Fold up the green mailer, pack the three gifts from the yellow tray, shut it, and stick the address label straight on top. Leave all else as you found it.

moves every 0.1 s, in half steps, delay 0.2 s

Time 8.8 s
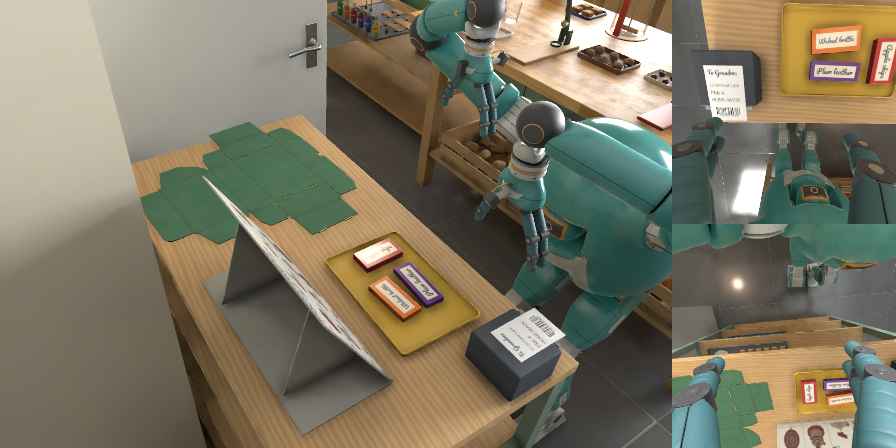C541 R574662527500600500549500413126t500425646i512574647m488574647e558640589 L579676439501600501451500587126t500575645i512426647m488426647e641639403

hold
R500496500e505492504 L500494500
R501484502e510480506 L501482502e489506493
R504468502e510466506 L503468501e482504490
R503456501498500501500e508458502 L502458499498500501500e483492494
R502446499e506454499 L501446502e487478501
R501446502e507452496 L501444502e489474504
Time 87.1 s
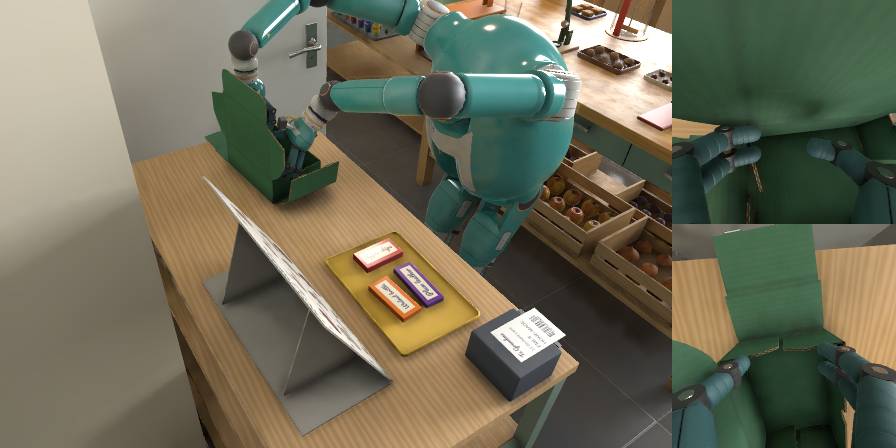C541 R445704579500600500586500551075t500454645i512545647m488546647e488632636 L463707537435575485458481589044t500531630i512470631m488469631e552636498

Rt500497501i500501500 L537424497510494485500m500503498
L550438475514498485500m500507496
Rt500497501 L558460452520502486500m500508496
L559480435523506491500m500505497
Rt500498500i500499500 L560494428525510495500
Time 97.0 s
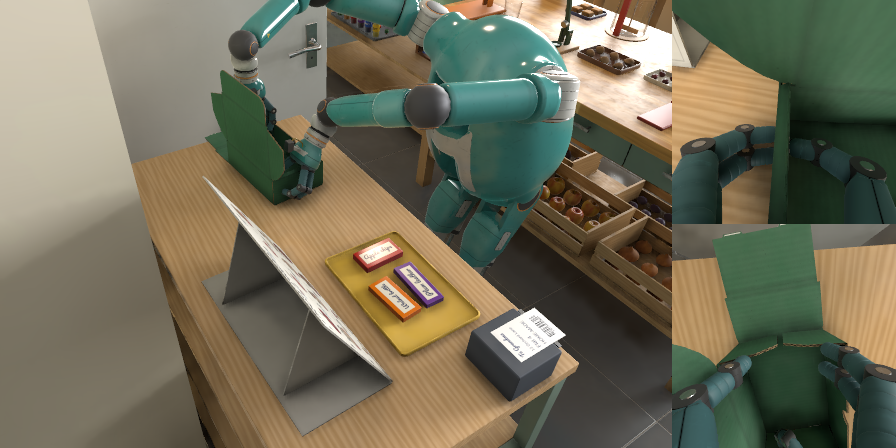C541 R445704578501600500586499551075t500455646i512548646m488546647e488631637 L470723529449577461439500579008t500512628i512487630m488487630e547645504

Rt500498500 L498502501502502499500t500499499i500502499m500502499
Rt500498500 L501502502504502495500t500501500i500499500m500499500
Rt500497500 L501508502510502489500t500502500i500498500m500498500
L500516500515502482500t500502500i500497500m500497500
L499520498516500479500
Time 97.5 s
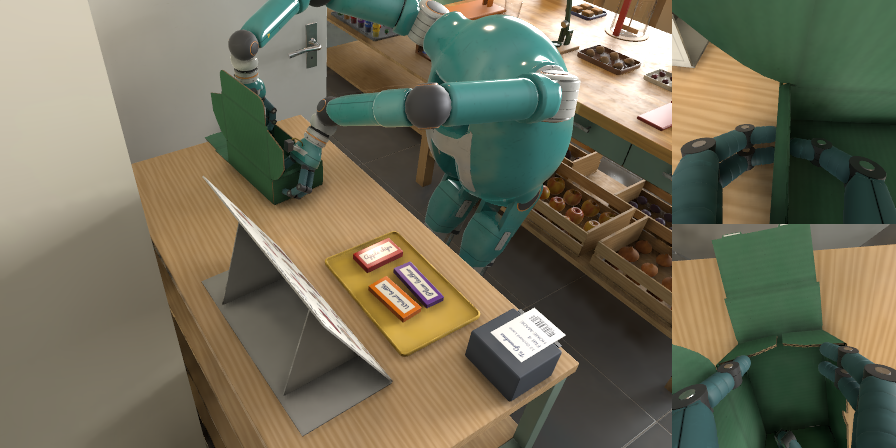C541 R445704579501600500586499550075t500454646i512547646m488546647e488631637 L470722529450578463440500580009t500513628i512487631m488486630e548645504

L499520498515500477500
Rt500497500 L499516498511500484500m500500499
Lm500501500
Lt500500499
Ri500499500
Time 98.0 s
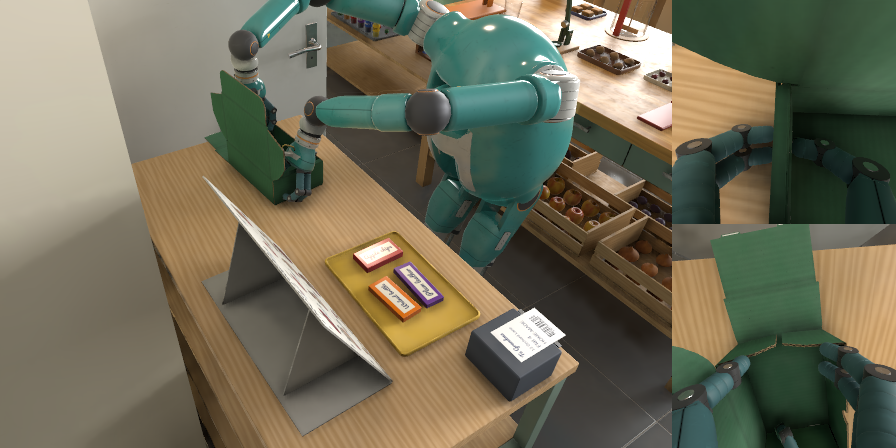C541 R445704579501600500586499550076t500454645i512547646m488546647e488631637 L471726530464590474440500580014t500515628i512484631m488484630e548648503

Lt500501501i500503500m500502500
Rt500497501 Li500505500m500505500
Li500505500
Rt500496501 Li500505500m500502500
Lt500495498i500503498m500503498
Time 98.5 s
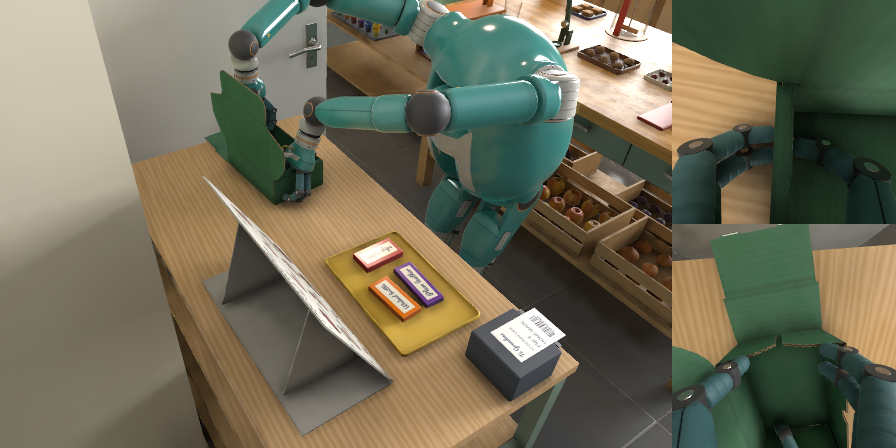C541 R446704579501600500586499550076t500453645i512547646m488546647e488631637 L471726530465590474440500580014t500516628i512485631m488485630e548648503

Lt500489494i500508495m500508495
Rt500496500 Lt500483489i500512491m500513492
Lt500485490i500512492
Lt500486491i500513493m500513493
Lt500487492
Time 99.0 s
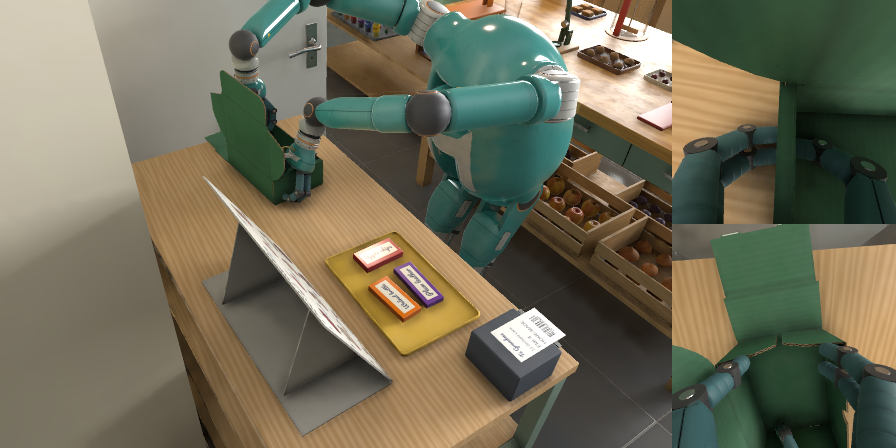C541 R446704579501600500586499550076t500453646i512546646m488546647e488631637 L471726529465590474440500580006t500512627i512489629m488489629e548648502

Rt500495500
L497498502i500514493m500514493
hold
L497498502
Ri500501500
L497498502
hold
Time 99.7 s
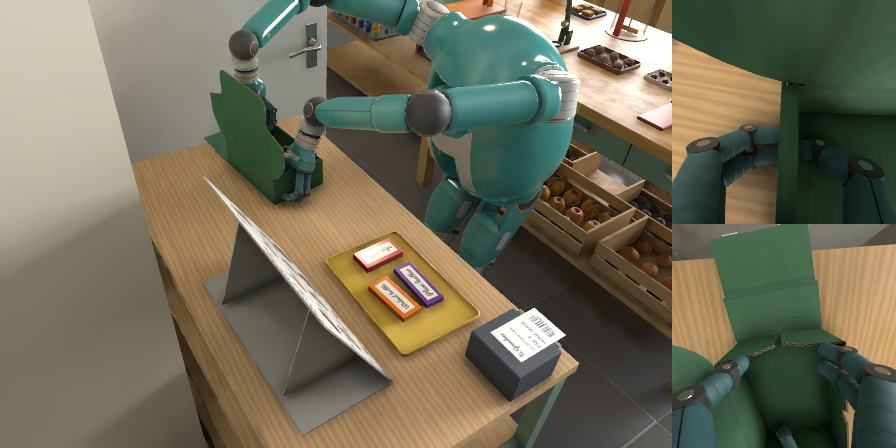C541 R446704579501600500586499550076t500453645i512546646m488546647e488631637 L471726529465590474440500580004t500511628i512490630m488490630e548648503

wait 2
L496500500492500507500i500512493m500512493
Ri500501501 L496500500488500514500t500489493i500511494m500511494
L496498500484500521500t500491494i500510495m500510495
L496496500482500525500t500492494i500509494m500509495
L497500502480502526500t500492494i500508495m500508496
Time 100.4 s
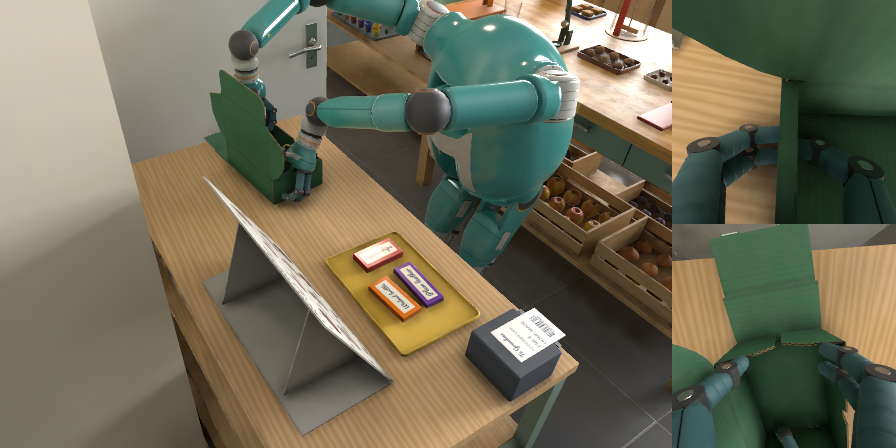C541 R446704579501600500586499550077t500452645i512546646m488546647e488631637 L471725529461587470440501580004t500511629i512490631m488490630e548647503

Ri500501500 L498506504481500523500i500507495m500507496
L498510504485500518500t500492494
L499514505t500493495
Li500506496m500506497
Rt500497501 L499516505488498507500
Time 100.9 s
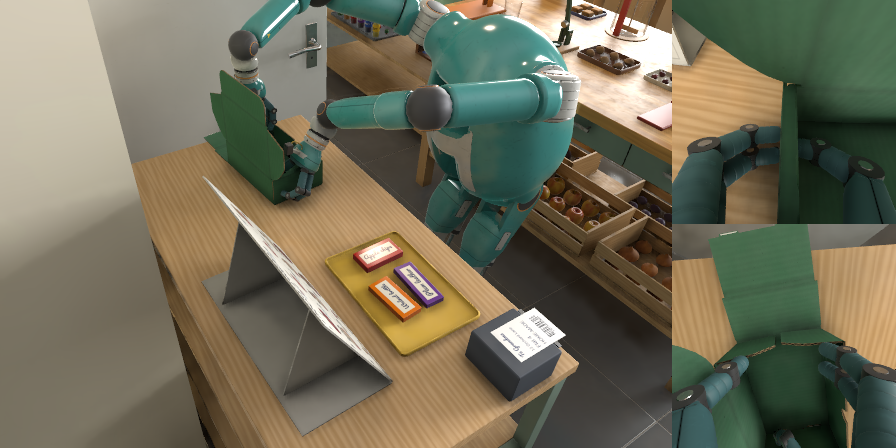C541 R446704579501600501586499550077t500452645i512546647m488546647e488631636 L470724528449578464441499580004t500512629i512490631m488490630e548646503

hold
Ri500502500
L499518505t500494495
L499528505t500494496i500505497m500505497
Rt500498500 L500538504t500495496
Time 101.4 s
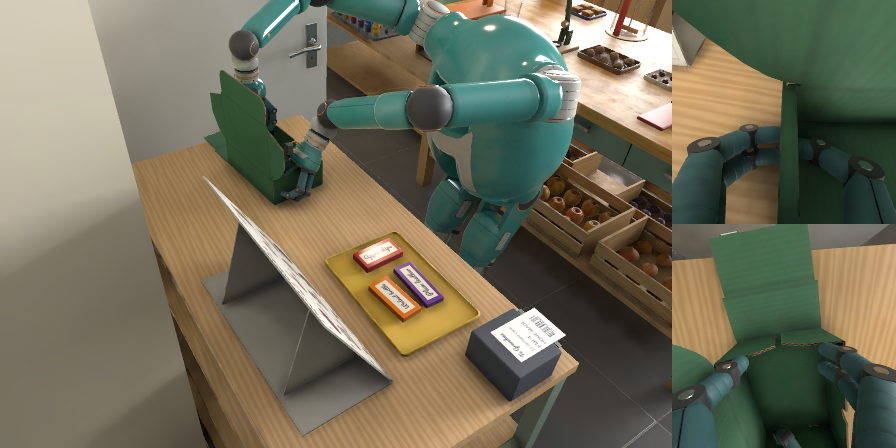C541 R446704579501600500586499550077t500452646i512546647m488546647e488631637 L470724529449578464441499581004t500512629i512490631m488490630e548646503

Rt500498500 L500540504m500504497
Li500504497m500504498
Rt500499500 Lt500496497
hold
hold
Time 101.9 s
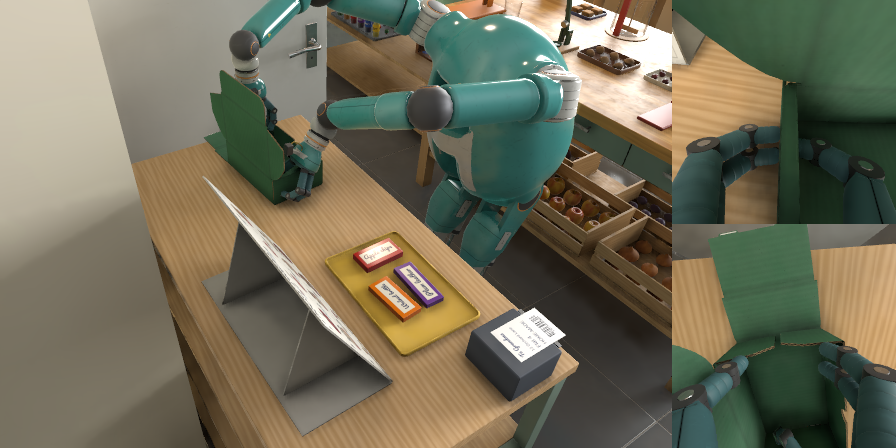C541 R446704579501600500586499550078t500451646i512546647m488546647e488631636 L470724529450579464441499580005t500512629i512490630m488490630e548646503

hold
Rt500499500i500502500 L499542503
Rt500499500 L499546503
Rt500501500
Rt500501500
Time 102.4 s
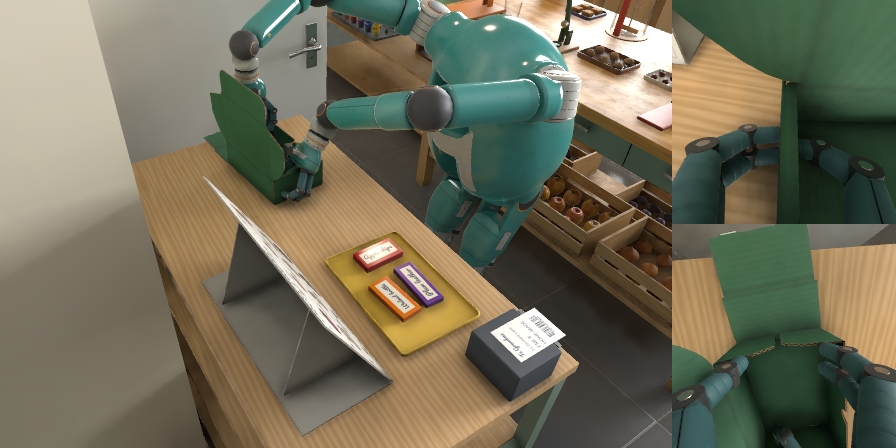C541 R446704579501600500586499550078t500451646i512546647m488546647e488631636 L470724529450579464441499580005t500512629i512489630m488490630e548646503

hold
Rt500501500
Ri500502500 L499542503i500504498e489518525
L499528503
Rt500502501 L499514503
Ri500501500 L500502504489498509500
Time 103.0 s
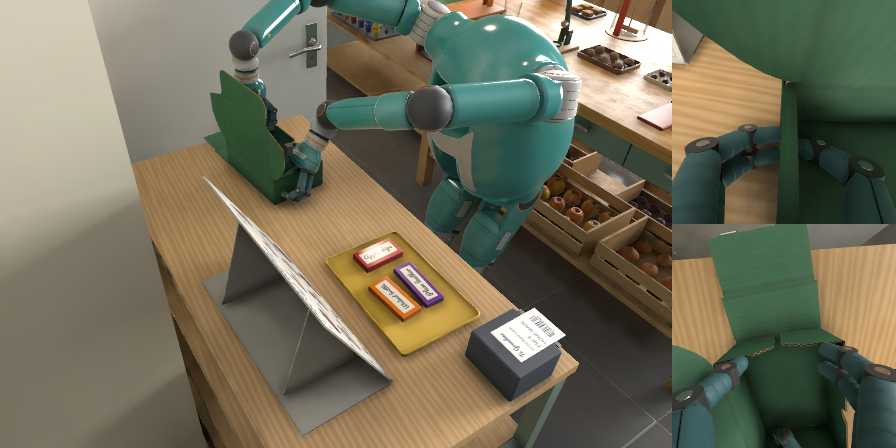C541 R446704579501600501586499550078t500451645i512546647m488546647e488632636 L470724529450579464441499580005t500512629i512489630m488490630e548646503

L500494504
L499492503
Ri500499500
L498502501495500503500
hold
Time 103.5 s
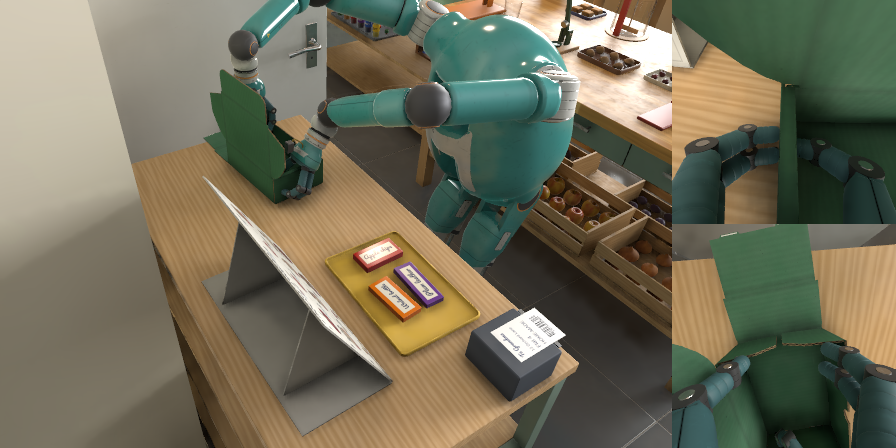C541 R445704579501600500586499550077t500453646i512548646m488546647e488631637 L470723529449577462440500580005t500512629i512489630m488489630e547644504

Ri500499500
R502512499t500503498i500495498m500496497 L500504500
R508502490t500508492i500488488m500488487 L506504490
R514488480502498496500t500511487i500487486m500488485 L515504477
R518466475499486498500t500513486i500488487m500489487 L521504465i500505498m500505498
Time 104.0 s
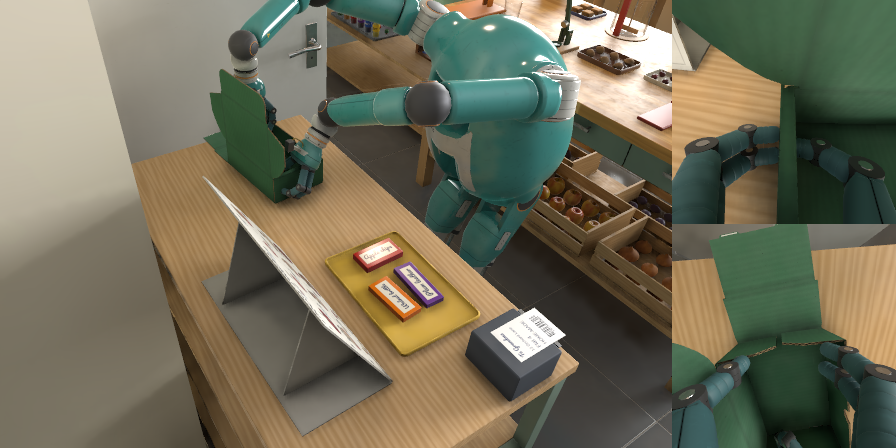C541 R445704578501600500586499550075t500453645i512546646m488545646e488631637 L470722529449577461440501580005t500512629i512489630m488490630e547644504

R518454475497472502500t500509494i500501501m500501501 L525504460
R517470478495458503500t500506500i500498502m500498502 L530504457498500501500
R516492479494450501500t500497502i500498497m500498498 L532506456
R516504479494448501500t500496499i500497494m500497495 L532506451
R516508479492446502500t500499496i500498496m500498496 L531506450
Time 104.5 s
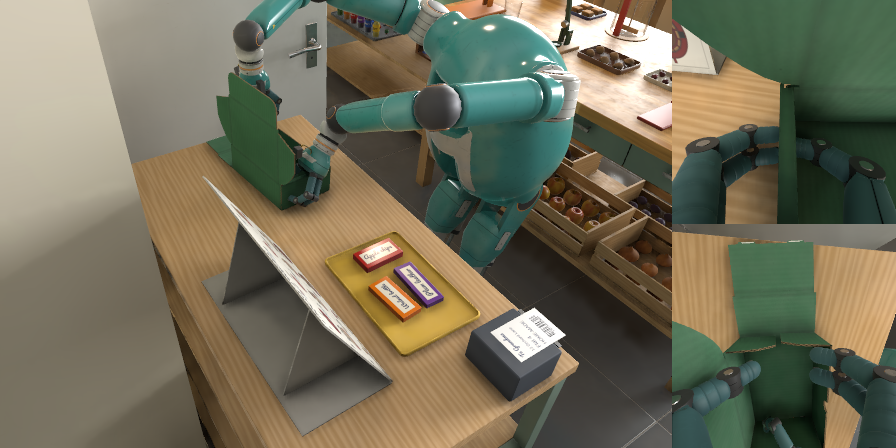C541 R450695573500600499575501566048t500469633i512534636m488534636e490628635 L476722520448575460440501580005t500512629i512490630m488491630e552642496

R517506478492446502500t500502498i500501500m500501500 L533504450e528488460
R517506481492446502500t500509495i500495498m500495498 L533504453e528488465
R512508486492446502500t500500501i500498499m500498499 L528504456
R510508489492446502500t500503499i500495498m500495498 L525504460
R506514494493448500500t500498500i500502500m500502500 L524506465
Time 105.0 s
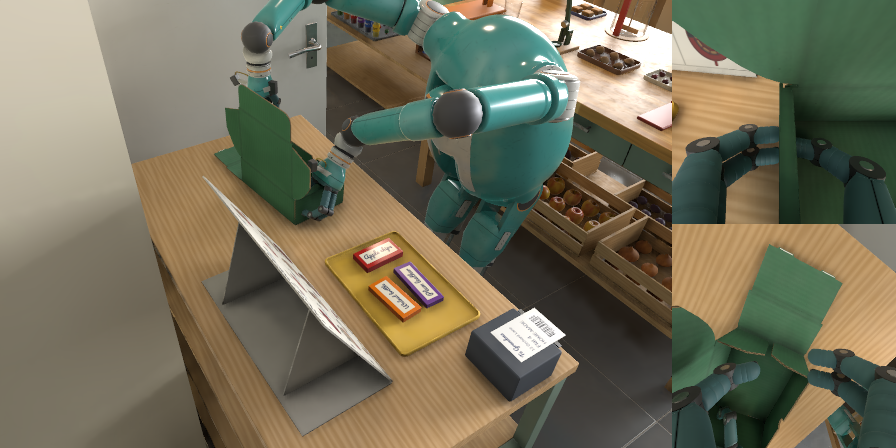C541 R454696567499600492533508594044t500469630i512530631m488530631e489629637 L485722507448576460440501580005t500513629i512490630m488491630e559639485

R498514501493448500500t500499499i500502501m500502501 L518502471
R488518514493446500500e496516514 L510504482
R480520526494446497500
R477522532494446497500
R477526532494444497500
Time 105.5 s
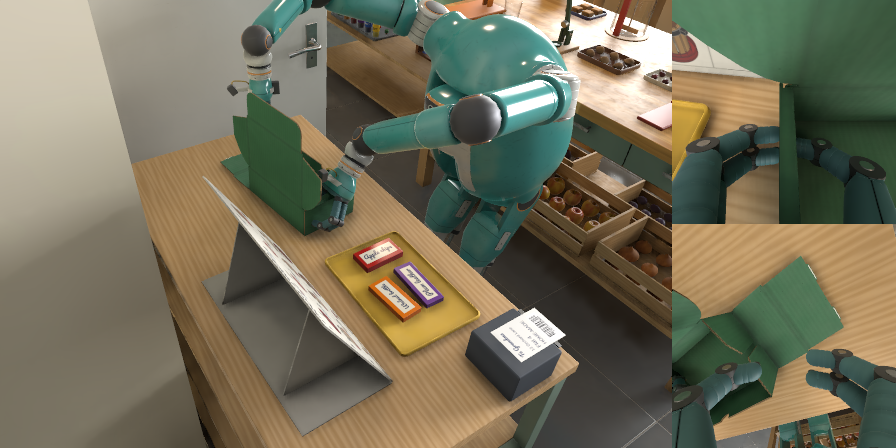C541 R455699566503599486484515598043t500469629i512529630m488529631e488633640 L490722499448576460440501580005t500513629i512490630m488491630e566638478

R477524532494444494500
R477526532494446494500
R476532530494446497500
R478538529494448497500
R484546521496464498500
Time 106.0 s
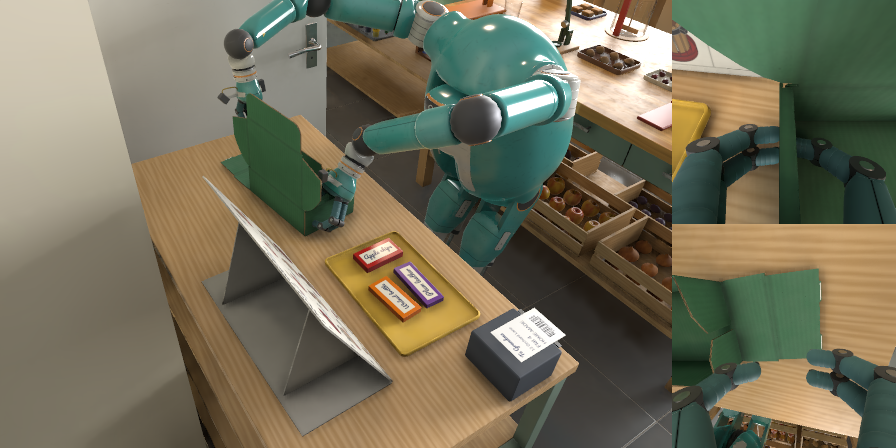C541 R448705575514598484439521576043t500469629i512530631m488529631e486641642 L490723499448576460440501580005t500513629i512490630m488491630e566638478

R493550511499482498500
R498534504
R500512500
hold
hold
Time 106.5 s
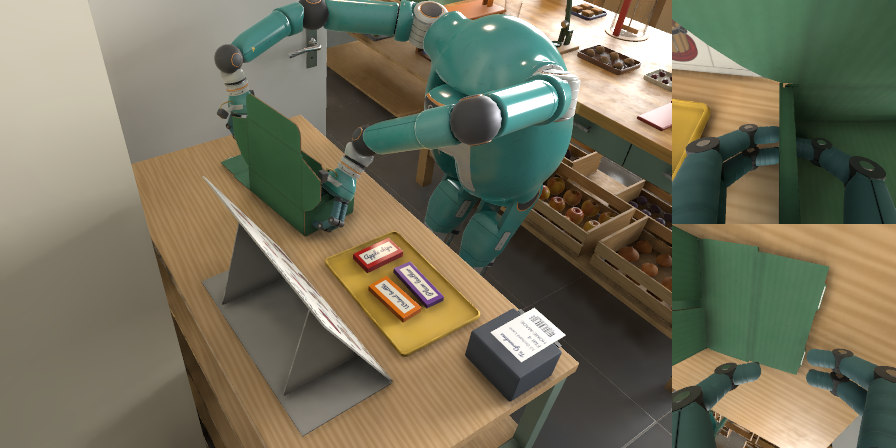C541 R445715580520597486421524556043t500469629i512530631m488529631e485649640 L490723499449576460440501580005t500513629i512490630m488491630e566638478

hold
hold
R501500502
R501498502
hold
R500500500500498500500
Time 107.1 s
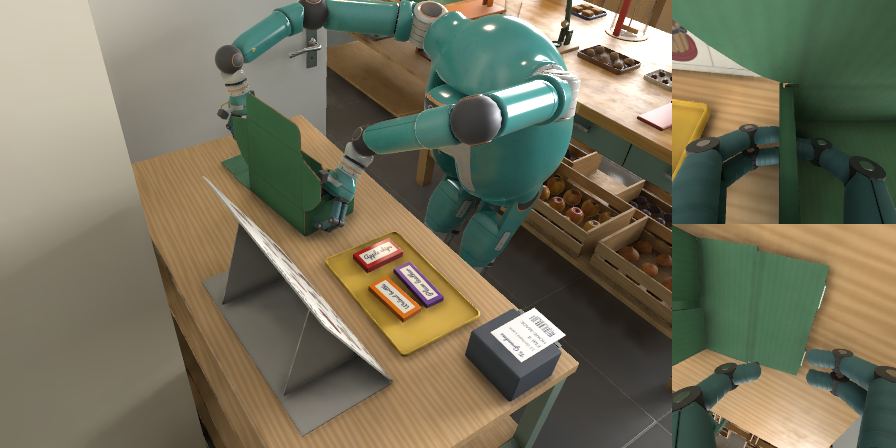C541 R445716580520597486421524556043t500469629i512530631m488529631e485649640 L490723499449576460440501580005t500513629i512490630m488491630e566638478

R500500500
hold
R496506498
R487518494500496500500
R482530492500492500500
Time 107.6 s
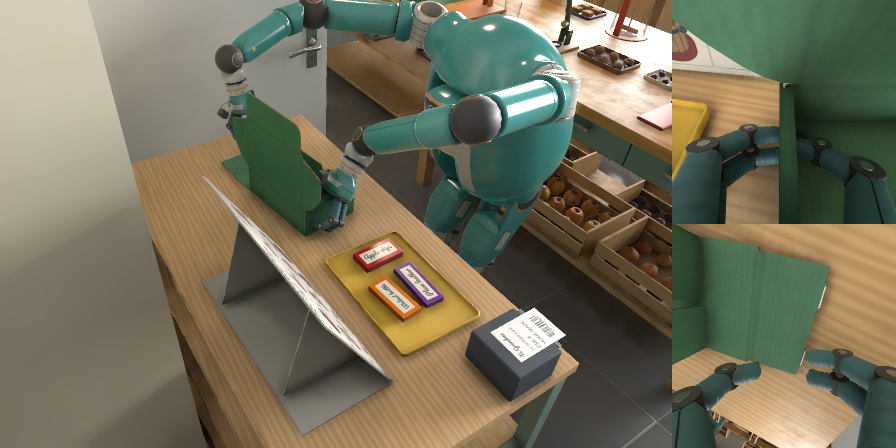C541 R445715580520597487420524556043t500469629i512530631m488529631e485648640 L490723499449576460440501580005t500513629i512490630m488491630e566638478

R483534491500492500500
R490528494 L500500500
R496520498
R499512498
R500506500
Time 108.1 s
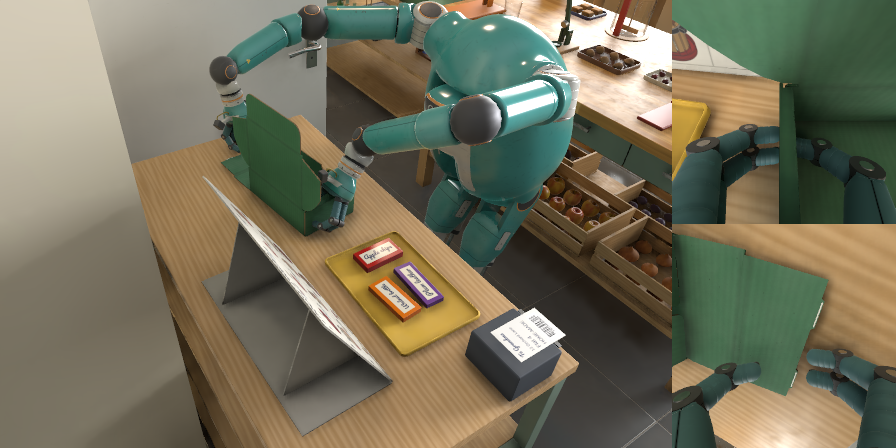C541 R441722578520597488418524552043t500469629i512530631m488529631e485653634 L490723499449576460440501580005t500513629i512490630m488491630e566638478

R500502500
hold
hold
R500502500
R500504500
R500506500
R500508500
R500500500m500501500 L500500500
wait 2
Ri500501501
